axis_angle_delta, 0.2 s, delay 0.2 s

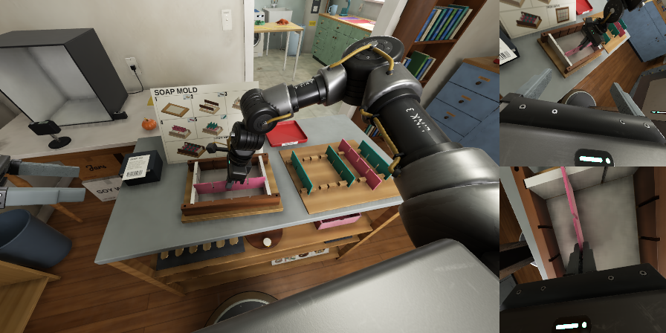R 497 -54 71, 5 32 -95, 99 -15 0, 4. L 397 227 311, 23 -75 -63, -82 -50 29, 110. Base. Camera 126 -22 560, 65 -19 -74, -28 -96 0

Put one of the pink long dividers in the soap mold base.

right position: 0.0 0.0 -1.0; rotation: -0.02 -0.47 -0.88 0.1; gripper: 0.0
left position: 0.0 0.0 0.0; rotation: 0.21 0.21 -0.96 0.1
base: 0.0 0.0 0.0
